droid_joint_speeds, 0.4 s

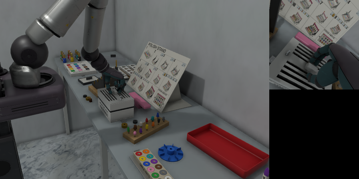R joints 11 45 39 133 52 -46 -41, 423 128 117, 0 0 -100, 100 -6 0, 27, tips 15 26 124, 24 68 125, 7 68 126, -10 40 66, -21 39 59. Torso joints 749. Base. Camera -23 -860 599, 45 80 -40, 87 -49 1

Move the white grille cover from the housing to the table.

[0.00, 0.00, 0.00, 0.00, 0.00, 0.00, 0.00, 0.88, 0.000, 0.013, 0.000, 0.000, -0.016, 0.000, 0.000, -0.020, 0.000, 0.000, 0.000, 0.000, 0.000, 0.000, 0.000, 0.000, 0.000, 0.000, 0.000]
